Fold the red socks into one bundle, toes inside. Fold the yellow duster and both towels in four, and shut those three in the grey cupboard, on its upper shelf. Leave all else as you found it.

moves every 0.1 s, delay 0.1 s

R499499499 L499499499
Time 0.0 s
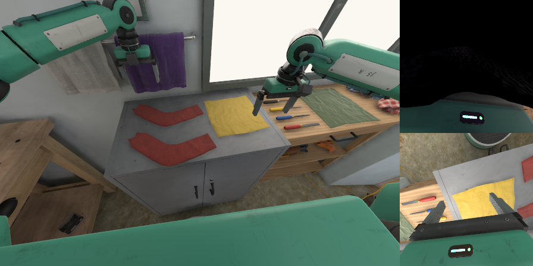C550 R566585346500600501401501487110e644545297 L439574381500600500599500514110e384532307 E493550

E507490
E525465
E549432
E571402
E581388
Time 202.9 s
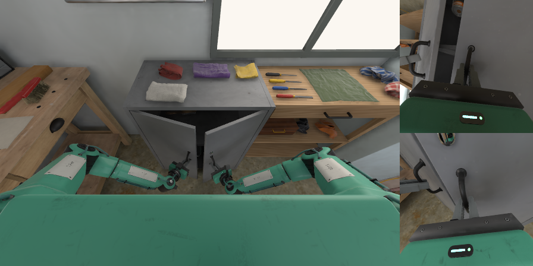C555 R520702331457543579588501548012e612618297 L479702336543543579412501548012e388616299 E500555

R521498469 L472499466
R520498472 L471499468e475499476
R519498475e521501476 L469499470e473499471
R516498479e519501477 L470499474
R512499483 L474499480
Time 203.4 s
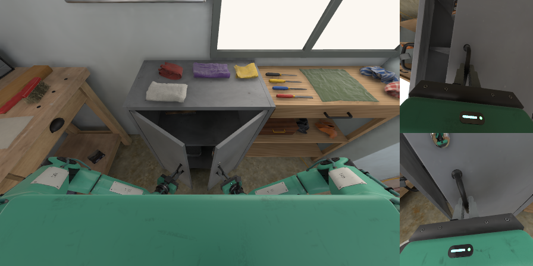C555 R532701318457542580588499547011e622618287 L465701317543542580412499548012e375616286 E500555

R505499490 L484499490
hold
hold
R498499496
R500499494 L496499501
R508499488499498501500 L487499494499500499500
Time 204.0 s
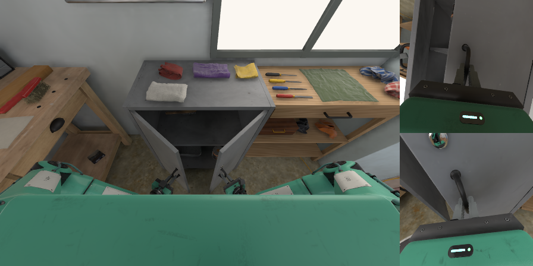C555 R534701316457542580588499547011e626617284 L460701313543542580412499548012e371615282 E500555

R518498481499497501500 L477499487499501499500e480492479
R527498476499496501500e525488476 L467499482499502499500
R532498475499496501500e528485472 L462499480499503499500
R536498475498496501500e527481476 L460499482499503499500e474481474
R537498478498496501500e526480475 L459499485499503499500e475481473
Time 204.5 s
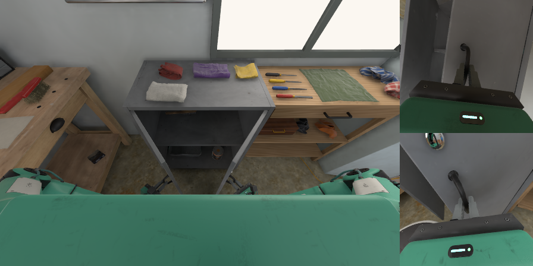C555 R548702307452542577584498554012e635612275 L447702303549542576416499554012e362609274 E500555

R539498480498496501500e524478476 L456500487499503500500e479478481
R540498482499496501500 L457500490500503500500e483478486
R540498485499496501500 L456500493499503499500e483479481
R540498488498496501500e518478481 L456500495499502499500
R539498491498496501500e516479481 L457500498499502500500
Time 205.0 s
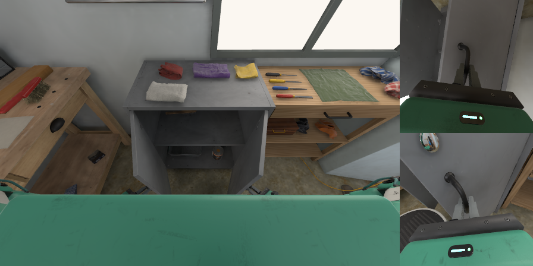C555 R569702299445542573579498561012e647601266 L424701296556542572421500561012e351598262 E500555

R538498493498496501500 L461500500499503500500
R535498495498497501500 L465500502499502500500e492487489
R531498497498497501500 L468500503499502499500e493489489
R526497498499498501500e507489490 L473500504
R520497499499499501500e506491490 L480500504498501500500
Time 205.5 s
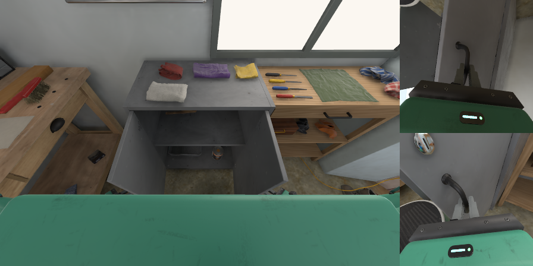C555 R588702298440542568574498567012e653592260 L405701295560542568425499567012e346591256 E500555

R512498499e504494494 L489500503
R504498498499500501500
hold
L500500501499499499500
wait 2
R506498498499499501506 L495500502499500499506
R511498499499498501500 L490500503499502499500
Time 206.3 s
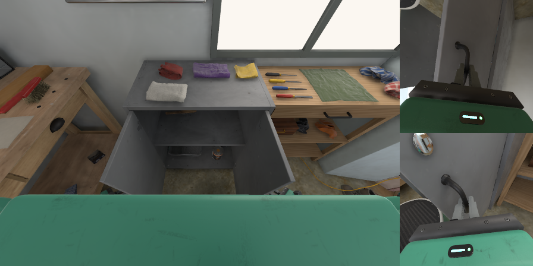C555 R592702298439542567574498568012e654590257 L401701295561542567426499567012e345588256 E500555

R512498499499498501500 L488500503499502499500
R511498499499498501500 L490500503499502500500
hold
R503498498 L499500501
R501498498499500500500
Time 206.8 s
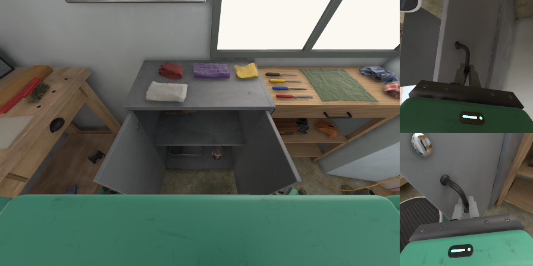C555 R597702299436542565571499570012e654589258 L397701296563543565429499570013e344587256 E500555

hold
hold
R505497499500499501500 L495500502500501499500
R510497500500497501500 L490500503500502499500
R512497500500497500500 L489500503499503500500
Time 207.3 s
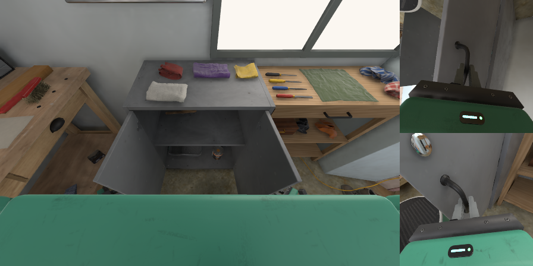C555 R597702299436543564570499571012e655588258 L396701296564542564429499571013e344587256 E500555

R510497500500498500500 L491500503499502500500
R506497500 L494500502
R503498499
R501498498499500501500
hold
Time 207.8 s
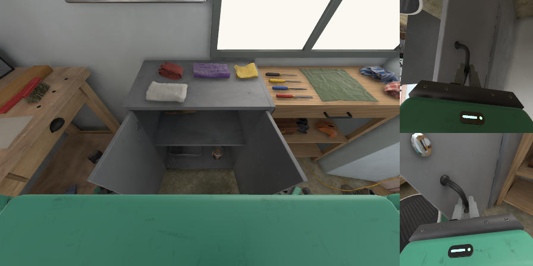C555 R602702300434542562568499574012e655587258 L392701297566542562432500573013e344586257 E500555

hold
R505498500500499501500 L495500502499502500500
R510498501500497501500 L491500503499503500500
R511498501499497500500e501498498 L489500504500502500500
R510498501499498500500e502497495 L490500503500502499500
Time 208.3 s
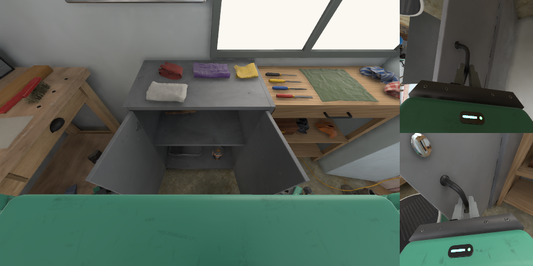C555 R604702300432542560566499575012e655587258 L390701298567543560434500575013e344586257 E500555

L494500502
R503498499
hold
hold
R505498500500499500500 L495501502499501500500
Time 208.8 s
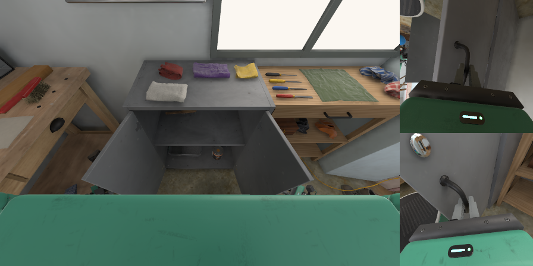C555 R606702301431543558564499577012e655587257 L387701299569542559435500576013e344586258 E500555

R509498502500497501500 L490501503499502500500
R511498502499497501500 L489501504499503500500
R509498502499498500500 L491501504
R506498501500499500500 L494501502500501500500
hold
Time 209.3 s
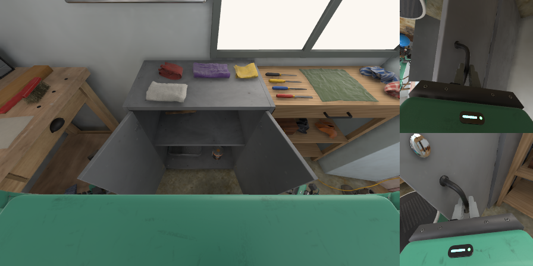C555 R610702302429543555561500579013e655587258 L383701300571542556438500579013e345586259 E500555

hold
hold
L499500500
R499498498499500500518 L502500499499499500518
L503500499
R500498499 L502500499500500500500
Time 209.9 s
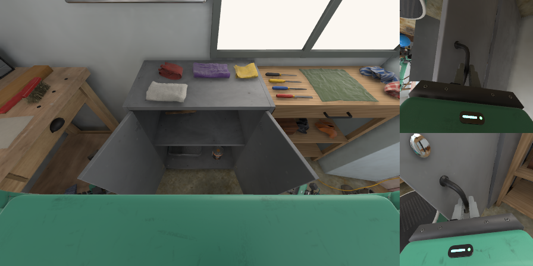C555 R611701302428543555561499579022e655586258 L384701300571542556438500579016e345586259 E500555

hold
R501499499 L499499499
R507496494500503500500 L493495494500497500500
R513492489500507500500 L487491489500494500500
R515489485501511500500 L485489485500489500500
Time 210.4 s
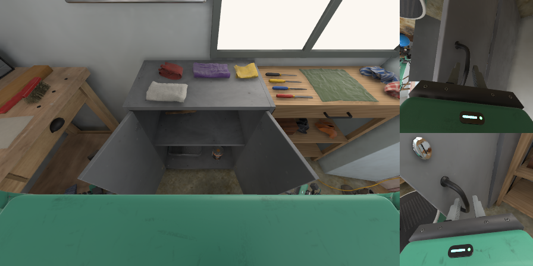C555 R612701301429543556562500578030e656585257 L383701299570542557437500578031e344585257 E500555

R514490485501513500500 L486491484500487500500
R509494491500509500500 L492494490500491500500
L498498497
hold
hold
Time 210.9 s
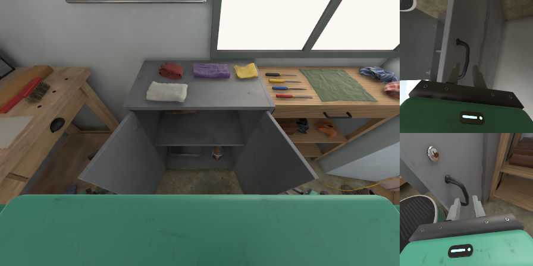C555 R618697296439543567574500567030e658582252 L378697294561542567426500567031e342582252 E500555

hold
hold
R499499498
R499500498
hold
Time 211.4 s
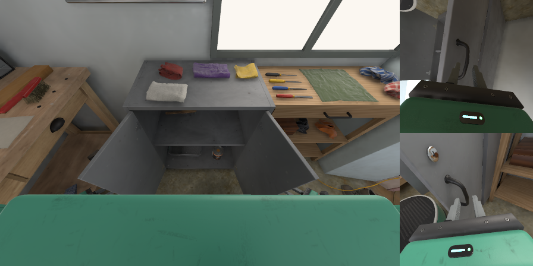C555 R617697296439543567574500568030e658582252 L378697293561542567426500567031e342582252 E500555

hold
hold
R499492490499504499500 L501492491499496501500
R497484480498508499503 L503483482498492501503
R495476471498512498500 L504474473497488502500
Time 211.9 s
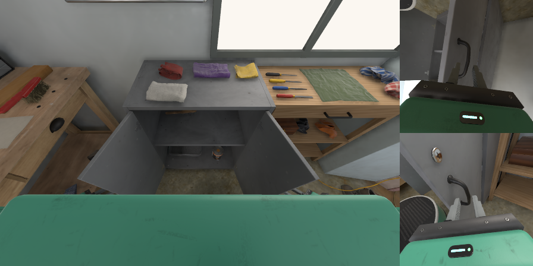C555 R617695293442544569576500565032e659580250 L378695291557544569423500564031e341580250 E500555

R494470469497514497503 L504469471497486502503
R494465473496515497500 L504465476496485502500
R495464481496514498504 L505463483496486502504
R494462488496512498500 L506461489496489502500
R494460492496509498505 L506460492495492502504
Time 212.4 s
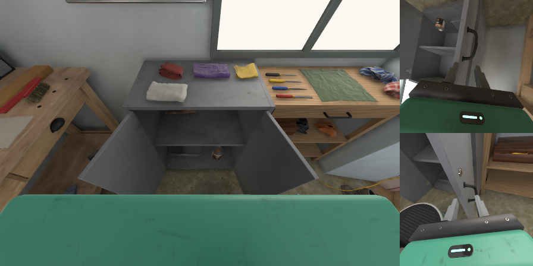C555 R614678280463551578590500543040e662564238 L381677279536551578409500542041e338562237 E500555

R494458494495507498500 L506458494495493502500
R494457496495506499503 L507457496495493502504
R494458497496506499500e493456472 L506458497496494501500
R495461498496506499500 L505461498496495501500
R496468499497505499500 L504469498497496501500e511469477
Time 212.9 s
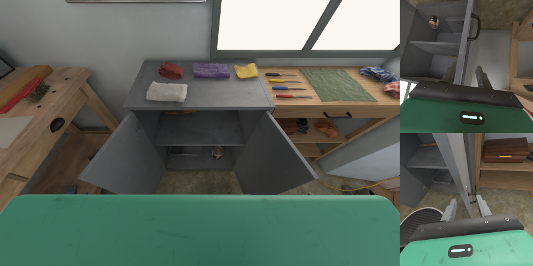C555 R611655278476559577595500530048e661540225 L384655277524559577404500529049e340538222 E500555

R497477499498503499500 L503478499498497501500e509479483
R498488500 L501489500e505490491
hold
hold
hold
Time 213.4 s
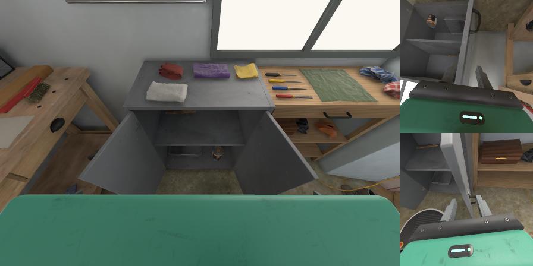C555 R609647277479562576596500527048e657530219 L385647277520562576403500525049e344528214 E500555

hold
hold
R501500500 L500499500
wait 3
R500498500 L500498499
R500495500e500495499 L500495499e500495501
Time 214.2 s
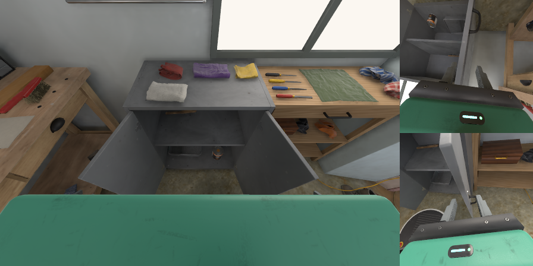C555 R610647278479561576596500527048e658530219 L385647277520562576403500526049e344528214 E500555

R500489500e500490499 L501489500e499490501
R500484500e501484500 L501484500e499485501
R500480500e500480500 L500480500e500480500
R500475500e498475498 L500475500e502475498
R500475500e498475498 L500475500e502475497
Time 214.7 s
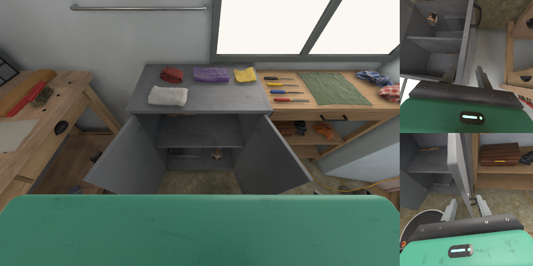C555 R610647278479562576596500527048e657531218 L385646277520562576403500526049e344529214 E500555

R500479499e499479499 L500479499e501479499
R500482499e500482499 L499482500e500482500
R501482500e500482500 L499482500e499483500
R501480500e501481501 L500481500e499481500
R500479500e500479501 L500479499e499480501
